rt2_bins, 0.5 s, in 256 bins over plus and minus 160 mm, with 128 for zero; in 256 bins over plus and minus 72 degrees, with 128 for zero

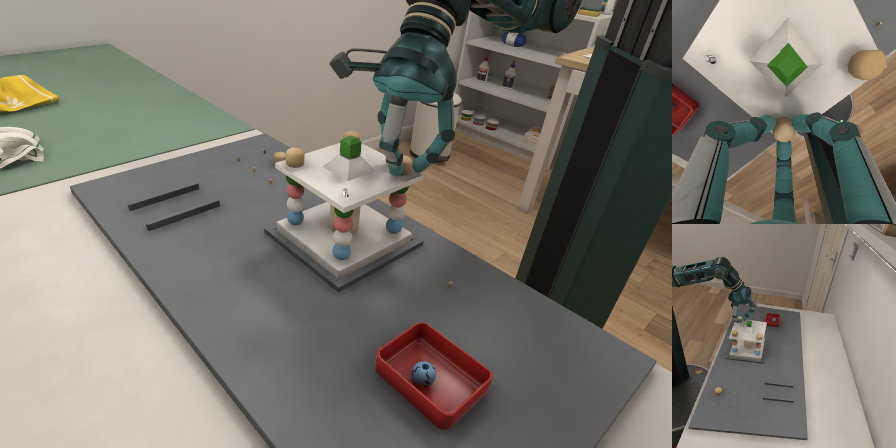R 330 261 154, 0 0 -100, -52 -85 0, 23, tips 0 -20 152, 17 10 152, -17 10 153. Base. Camera 425 835 429, -1 -83 -56, -100 -2 5

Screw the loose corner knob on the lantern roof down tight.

0 128 127 128 128 128 205 192 128 123 128 133 131 128 123 132 128 128 128 128
